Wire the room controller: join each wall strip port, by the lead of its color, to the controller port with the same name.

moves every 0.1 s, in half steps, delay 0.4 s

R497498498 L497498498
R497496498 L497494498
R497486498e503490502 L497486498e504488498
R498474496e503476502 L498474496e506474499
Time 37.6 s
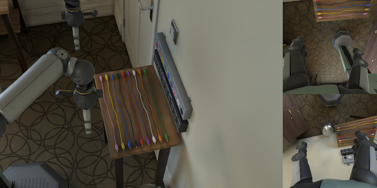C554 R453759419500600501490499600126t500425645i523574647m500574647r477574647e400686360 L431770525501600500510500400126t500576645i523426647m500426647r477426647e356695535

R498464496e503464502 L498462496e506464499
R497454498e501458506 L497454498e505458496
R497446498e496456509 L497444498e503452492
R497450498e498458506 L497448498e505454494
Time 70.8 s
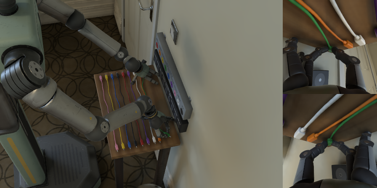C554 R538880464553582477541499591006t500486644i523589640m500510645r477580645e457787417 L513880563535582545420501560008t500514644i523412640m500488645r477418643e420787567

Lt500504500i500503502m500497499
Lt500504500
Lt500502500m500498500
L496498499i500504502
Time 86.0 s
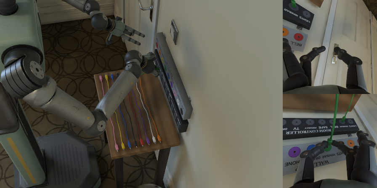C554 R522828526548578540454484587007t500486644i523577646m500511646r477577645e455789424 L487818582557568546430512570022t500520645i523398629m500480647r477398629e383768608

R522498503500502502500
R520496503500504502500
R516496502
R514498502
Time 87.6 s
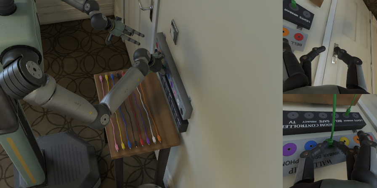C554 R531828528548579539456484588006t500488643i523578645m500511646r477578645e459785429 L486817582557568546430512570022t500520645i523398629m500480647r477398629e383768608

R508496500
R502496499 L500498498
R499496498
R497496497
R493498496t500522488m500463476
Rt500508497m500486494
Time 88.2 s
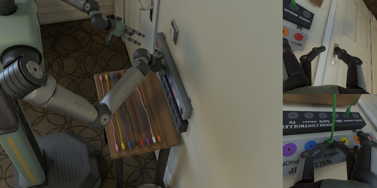C554 R531828528548578539456483588005t500488642i523577645m500511646r477578645e459785429 L487817582557568546430512570022t500520645i523398629m500480647r477398629e383768608

Rt500500499m500500501
Rt500500499m500501500
Rt500500499
Rt500500499m500500499
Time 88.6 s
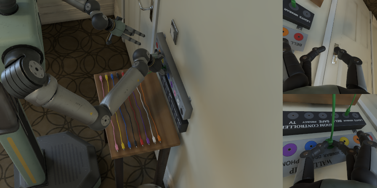C554 R531828528549578539456483588006t500488643i523577645m500511646r477578645e459786428 L487817582557568546430512570022t500520645i523398629m500480647r477398629e383768608

Rt500498500i500502499m500502499r500502499
Rt500493501i500510495m500507499r500509495
Rt500490502i500514493m500508500r500514492
Rt500492501i500517490m500505500r500514492
R497494497t500497501i500515490r500512493 L497498495t500502500m500499500
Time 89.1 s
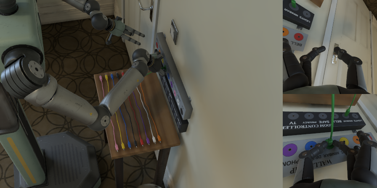C554 R530828528549578539456483588011t500485643i523577645m500514647r477578645e458786428 L487817582557568546430512570022t500520645i523398629m500480647r477398629e383768608

R490482491i500511492r500509493 L486500484
R480470482500500498500i500507495r500508493 L469504469500498500500
R471456474501500496500r500506495 L450506452500496502500
R465448466501504494500i500501499 L435508438499494504500
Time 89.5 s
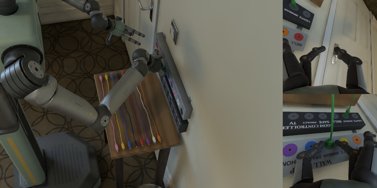C554 R530828528549578539456483588026t500477644i523593637m500521646r477592637e458786428 L487817582557568546430512570022t500520645i523398629m500480647r477398629e383768608

R453456451501510494500i500501499 L423512429496492507500
R443470434501518496500i500502498 L420514426494492509500
R440488421499526498500 L420514424491494510500
R438504412498530500500 L422518425491494512500
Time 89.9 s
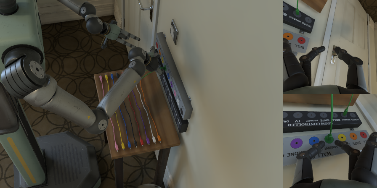C554 R525820524550577539456484588026t500477644i523601631m500521646r477602630e456788425 L479819574556569546428511569025t500522645i523398629m500480647r477398629e382769608

R438514410498532501500i500503497 L433536431490492514500
R439516408496532501500 L446558437488492515500
R442514411497532503500 L474582456490490514500
R442514413497532505500 L500598475496490509500
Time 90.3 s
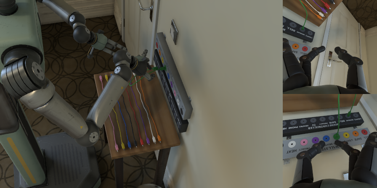C554 R513815509558575531469485594026t500477644i523601631m500521646r477602629e448793414 L461822559548575545424510565025t500522645i523398629m500480647r477398629e377777602

R440514412497532505500 L518606488500490508500
R442512413497530505500 L524606496502488507500
R442512411497530505500 L529604499503486505500
R438514410498530508500 L539600502503484503500
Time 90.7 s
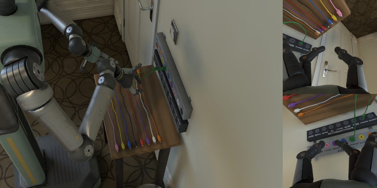C554 R500818489562577515493486599026t500477644i523601631m500521646r477602629e445791397 L452837547537583542419507558025t500522645i523398629m500480647r477398629e376784594

R442516413498530508500 L556588508504480501500
R445522418496530507500 L572570516504478501500
R455542433496530507500 L589544523502484500500
R471564453496526507500 L600520528
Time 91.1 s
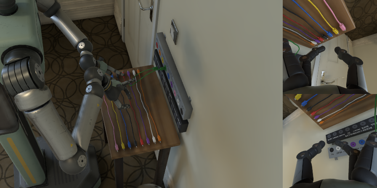C554 R487821470561580499516488598026t500477644i523601631m500521646r477602629e440787384 L459861547529583548414501550025t500522645i523398629m500480647r477398629e388788588

R491584479496518507500 L606506529
R506600500496514507500 L604500530
R515606512495512505500 L589498531
R518604517493512502500 L570500532
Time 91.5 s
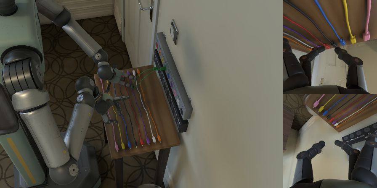C554 R476829453554583485538491592026t500477644i523601631m500521646r477602629e433784374 L476874550522582553408499538025t500522645i523398629m500480647r477398629e402791577

R527600517494514500500 L545502528
R536596520494518499500 L523500522
R552582522496522499500 L507498512
R571570522496522499500
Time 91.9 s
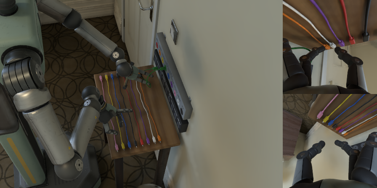C554 R479851453549584476548497588026t500477644i523601631m500521646r477602629e437785378 L497875556521582553408499538025t500522645i523398629m500480647r477398629e416788570

R587542524499514498500 L498498500500500498500
R599518525
R601504526
R599498525
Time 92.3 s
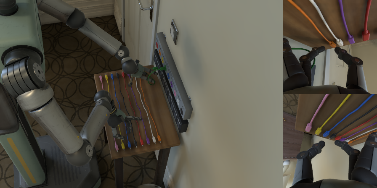C554 R489871456545582465561500579026t500477644i523601631m500521646r477602629e443790393 L502875560522582553408500539025t500522645i523398629m500480647r477398629e420786569

R589498516
R573500504
R550500496
R529500493 Lr500499500
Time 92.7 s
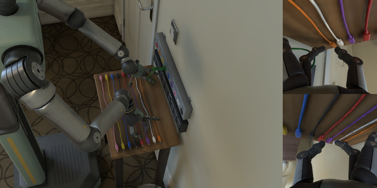C554 R510875462544582463564500577026t500477644i523601631m500521646r477602629e450791408 L502875560522582553408500539025t500522645i523398629m500480647r477398629e420786569

R512500495
hold
hold
Lr500501501
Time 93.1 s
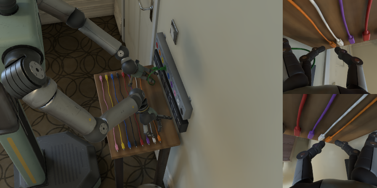C554 R525876463544582463564500577026t500477644i523601631m500521646r477602629e456788416 L502875560522582553408500539025t500522645i523398629m500480647r477398629e420786569

hold
hold
R498498501 L498498501r500502502
L495500503
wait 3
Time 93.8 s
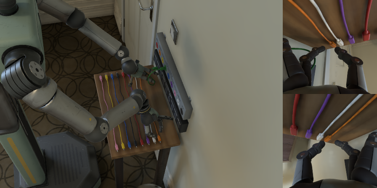C554 R526876462544582463564500577026t500477644i523601631m500521646r477602629e457787417 L502875560522582553408500539025t500522645i523398629m500480647r477396628e420786569

R507506496 L502506507
R514512493 L504514516
R512514493500498500500 L504516516
R506514493 L503514511
R505512497 L504512509
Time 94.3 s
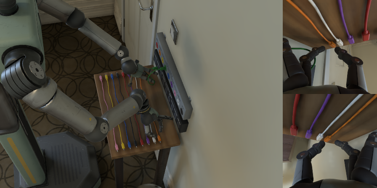C554 R526876463544582463564500577026t500477644i523601631m500521646r477602629e457787417 L502876560522582553408500539025t500522645i523398629m500480647r477397629e420786569

R508508500 L506510508
Rt500500501 Lt500501501e515492491
hold
R498498500
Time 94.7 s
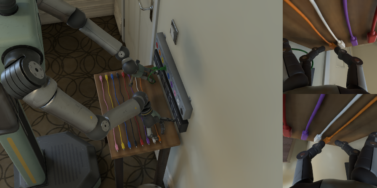C554 R529879461545582464563500577026t500478644i523601631m500521646r477602629e458787419 L503879563523582553408500539024t500521644i523398629m500480647r477398629e422785568

Lr500500499
Rt500504500i500502498m500497501 Lt500496500m500503500
Rt500506500m500496501 L500498498t500495500m500505500r500499499
Rm500495500 Lt500494500m500505500
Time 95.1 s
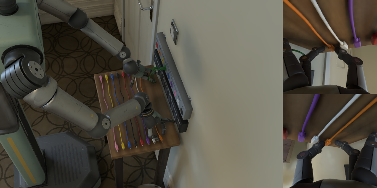C554 R530881461545582464563500577026t500477645i523601631m500521646r477602629e458786420 L504880564523582553408500539025t500522645i523398629m500480647r477398630e423784567

Rt500506500m500494500 Lt500494500m500505500
Rt500506500m500494500 Lt500494500m500505500
Rt500506500m500494500 Lt500494500m500505500
Rt500507497m500490496 Lt500493497m500510496
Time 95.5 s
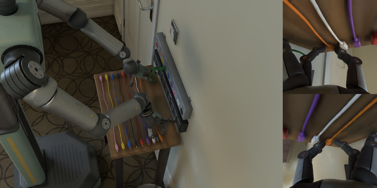C554 R530880461545582464563500577022t500480645i523600631m500519647r477602629e458786420 L504880564522582553408500539021t500520645i523398629m500482647r477399630e423784567

Rt500519490i500499500m500472484r500496503 Lt500480490i500505504m500529484r500504504
Rt500529482i500497503m500458470r500494505 Lt500469482i500506505m500543470r500506505
Rt500525485i500494505m500464476r500494505 Lt500475487i500506505m500535479r500506505
R498498501t500519490i500493505m500472484r500494505 L498498500t500482492i500506505m500526487r500506505
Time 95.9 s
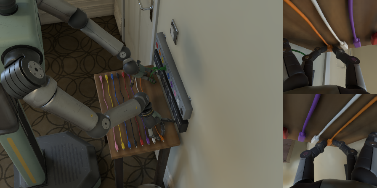C554 R530880461545582464563500577012t500484646i523600632m500514648r477602629e458786420 L504880563522582553408500539012t500516646i523398629m500486647r477398630e423784567

R497498505t500516492i500493505m500474486r500494505 L499498498t500484493i500506505m500523489r500506505
R496498507t500519490i500494504m500469482r500493505 L500498494i500507505r500507505
R496500507t500523488i500494504m500465478r500493504 L500500494t500481491i500507505m500529485
R497500505t500526485i500494504m500462474 L499500496t500477488m500533481
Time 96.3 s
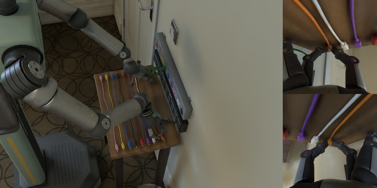C554 R530881461545582464563500577006t500487644i523597634m500511646r477598633e458786420 L504880563522582553408500539006t500513644i523402633m500489645r477402633e424784567

Rt500529482i500494504m500458469r500495503 L497500497t500474486i500505503m500537477r500503502
Rt500530481m500457467r500493504 Lt500472483m500540472r500504502
Rr500493504 Lt500469481m500543468
Rt500529482i500496502r500496502 Lt500468480i500506504m500545466
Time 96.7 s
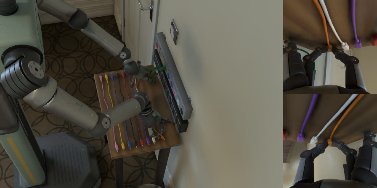C554 R530880463545582464564499577007t500487644i523592638m500511646r477589640e458786421 L505880562523582553408501538007t500513645i523408638m500488646r477410639e424784566

Rr500497501 Li500507504r500504502
Lr500504502
R488494499i500493504r500498501 L488494497
R474484496 L475484494501502502500i500507504r500503501
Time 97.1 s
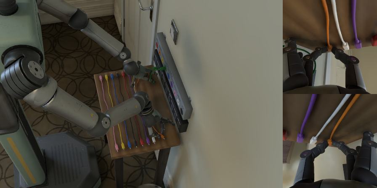C554 R530880463545582464564499577006t500488643i523590639m500511645r477582643e458786421 L505880562523582553408501538006t500512644i523409638m500489646r477415642e424784566

R461470490 L461472490i500507504r500503501
R452458488t500527484i500495503m500459470r500498501 L452460486t500470482i500506503m500543469r500503501
R445444488500498500500t500522488i500495502m500465478 L447446482500502500500t500475486m500536477r500503501
R441430487500494500500t500525486i500497501m500462474 L443432481500506502500t500472484i500503501m500540473
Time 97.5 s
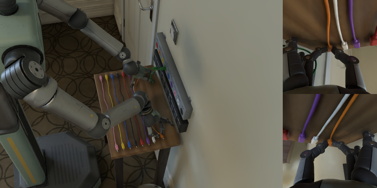C554 R528880463545582464563499577006t500488643i523587641m500511645r477579645e458786421 L504879561523582553408501539006t500512644i523413641m500489646r477419644e423785567

R445418490500492500500t500528483i500498501m500458469 L445420480500508500500t500470481i500503501m500544468r500501500
R450410495500490500500t500529482i500498501m500456467 L452410479500510498500t500468480m500545466
R450404495502486499500 L454406478499512498500
R448402495507484498500 L452404477495516495500r500499500
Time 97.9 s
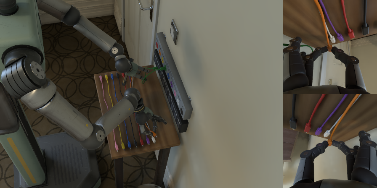C554 R518869461545582465562499578006t500488643i523580644m500511646r477577646e453788409 L493869558524582552409501541006t500512644i523420644m500488646r477423645e414787574

R436412492509484498500 L440412475494516492500
R420426488509484498500e440508454 L424426473496516491500
R411438486507484498500e442502452 L415440468496516493500
R407446485506486500500 L411446467497514495500
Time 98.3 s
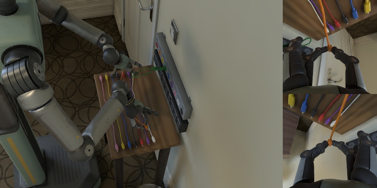C554 R506850460549582471554497584006t500488643i523578645m500511645r477577646e444791397 L483850554530582548413503549006t500512644i523423645m500489646r477423645e399791579

R415450495504484501500 L422448476499512496500e441494512
R430452515502480500500 L441450489501510496500e453490513
R458458535500476500500 L469458509505506495500e473488516
R489472551500470500500t500527484i500499500m500459470 L502472525506504493500e497486520
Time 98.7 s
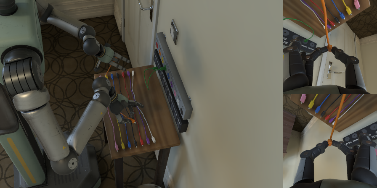C554 R489834457553583483543491590006t500488643i523578645m500511645r477577646e431792385 L466834548540582541420510559006t500512644i523423645m500489646r477422645e381792584

R515484564500468498500t500524487m500462475 L529482538506502493500t500470482m500543469r500501500e511484521
R530490576500466498500t500519491i500497501m500469482r500498501 L545486549508500494500t500475486i500503501m500536477r500503501
R538492580500466498500t500513494i500497501m500477488 L553488553508500494500t500481490i500505502m500529484r500505502
R538492578502466499500t500513495i500499501m500478489r500499500 L551488552508502494500t500485493i500503501m500524489r500503501
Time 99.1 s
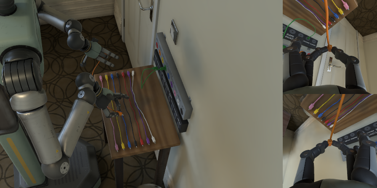C554 R477824462555583494527489596006t500488643i523578645m500511645r477577646e424792381 L456824547547579540425512564006t500512644i523423645m500489646r477422645e371789587

R536490577505466497500t500517492i500501500m500473485 L549488552506504493500i500500501r500500501
R533490574505466495500t500516493m500476487r500501499 L547488549503506495500i500498499r500498499
R533490572508466494500t500519491i500501499m500472484 L547488549501506494500
R534492570508466494500t500522488i500501499m500468480r500502499 L547488549500506494500
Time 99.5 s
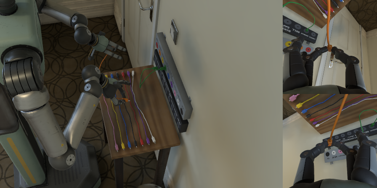C554 R484822479555583508502489599007t500487644i523575646m500511646r477576646e428795391 L467821558550575543425512566007t500513644i523426646m500488646r477426646e375785592

R535498565507468496500t500525486m500464476 L544488544500506494500i500498499m500524488r500498499
R538506563507472496500t500528484m500460472 L540492539499506496500
R539530557505480497500t500530481i500501500m500457467 L530494528499504498500
R546560547502490500500 L517498513499504498500
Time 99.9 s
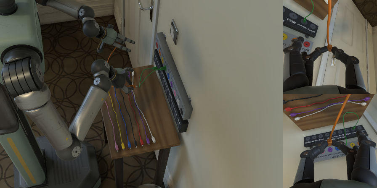C554 R492821496554580525477485596007t500487644i523576646m500511646r477576646e432797401 L478819569555571543429514569007t500513644i523425646m500488646r477425646e379779599

R550580538t500530482 L510502502498504500500
R551586536t500529482 L508502502498502500500
R551586536500500500500 L506504500498502500500
R551584536 L508502502498502500500
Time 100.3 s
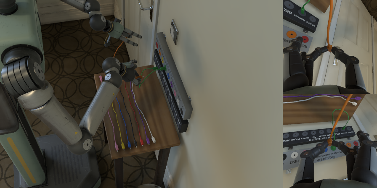C554 R501825510550578537459483590006t500487644i523577645m500511645r477577645e442794406 L486818577559570540432517571007t500513644i523423645m500488646r477423645e384770607

R547578535 L508502500498502500500
R542568529 L506504500
R530552520 L504502499
R518534511
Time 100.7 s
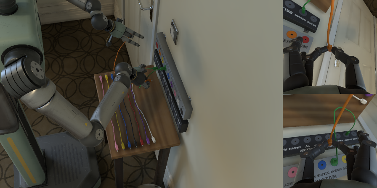C554 R513844519549579537459483590006t500488643i523578645m500511645r477577645e453789412 L488819578560570538433518572007t500513644i523423645m500488646r477423645e385766609

R509516504 L499498496
Rt500525485i500498500m500462474r500499501
Rt500520490i500496502m500469482r500495502 L499498498
Rt500515493i500496502m500476488
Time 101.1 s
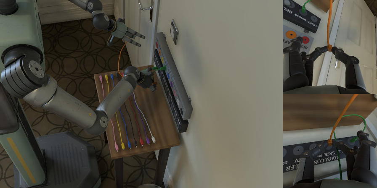C554 R521858525549579537459483590006t500488643i523578645m500511645r477577645e456788424 L490820578560571537434518573007t500513644i523423645m500488646r477423645e386765610

Rt500513494i500499501m500478489r500498500
Rt500514494i500501499r500502499
hold
R499500496
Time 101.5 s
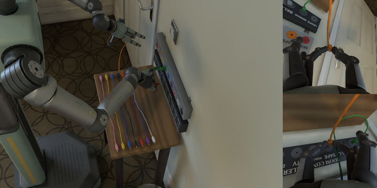C554 R522859526549579537459483590006t500487644i523575646m500511646r477575646e456788426 L490820578560571537434518573007t500513644i523423645m500488646r477423645e387765609

Ri500502499r500502499 L499498496
hold
hold
hold
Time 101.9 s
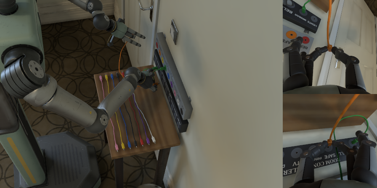C554 R522859526549579537459483590007t500486644i523575646m500511646r477575646e456788426 L490820578560571537434518573007t500513644i523423645m500488646r477423645e387765610

R510496502500504500500
R519494505500508500500
R521496505500508500500
R518498502
R516498502
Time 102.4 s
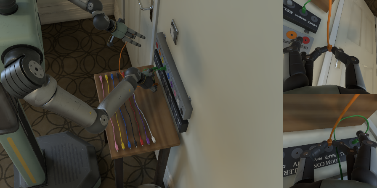C554 R522859526549579537459483590007t500486644i523576645m500511646r477577645e456788426 L490820578560571537434518573007t500513644i523423645m500488646r477423645e387765609

R516496502
R520496501t500516492i500501500m500476487r500501500
R522496502t500520491m500471484
R526498503t500523488m500467480
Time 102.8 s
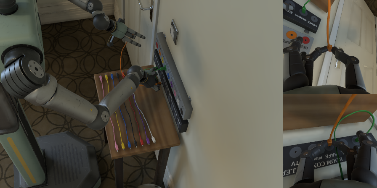C554 R527859527551579535463483592007t500486644i523576645m500511646r477577645e457787430 L490820578560571537434518573007t500513644i523423645m500488646r477423645e387765609

R524498504t500525486m500463476
R522496502t500528484m500460472 Lm500525487
R522496502t500530481m500456467
Rt500530482
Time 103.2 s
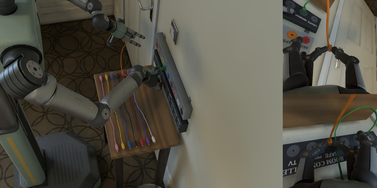C554 R529859528550579535463483591007t500487644i523578645m500511645r477578645e458785432 L490820578560571537434518573007t500513644i523423645m500488646r477423645e387766609

hold
Rt500529482
hold
hold
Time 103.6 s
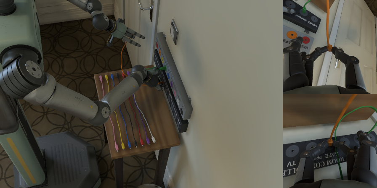C554 R530859528550579535463483591006t500488643i523578645m500512645r477578645e458785433 L490820578560571537434518573007t500513644i523423645m500488646r477423645e387766609

R516496502
R512496501
R506496500
R502496499
R499496498
R495496497t500529483m500457468
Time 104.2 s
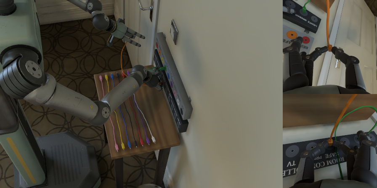C554 R530859528550579535463483591006t500488643i523578645m500512645r477578645e459785433 L490820578560571537434518573007t500513644i523423645m500488646r477423645e387766609

R495496497t500521489i500507497m500466479r500506497 L497496497
Rt500505497i500515491m500488494r500514492
Rt500493501i500517490m500505500r500518489
Rt500491502i500519487m500508501r500517489
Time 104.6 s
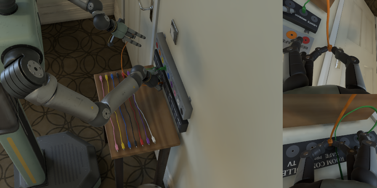C554 R529859528550579535463483591006t500488643i523578645m500512645r477578645e458786432 L490820578560571537434518573007t500513644i523423645m500488646r477423645e387766609

Rt500492501i500512491m500509501r500513490
Ri500507494m500506501r500507494
Rt500498500m500502500
R497498495r500504496
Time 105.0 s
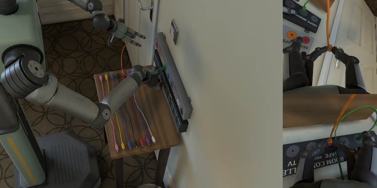C554 R529859528551579535463483591009t500485644i523590639m500513645r477590639e458786432 L490820578560571537434518573007t500513644i523423645m500488646r477423645e387766609

R490486491t500501500m500499500r500504496
R481470485
R472456480
R465448475
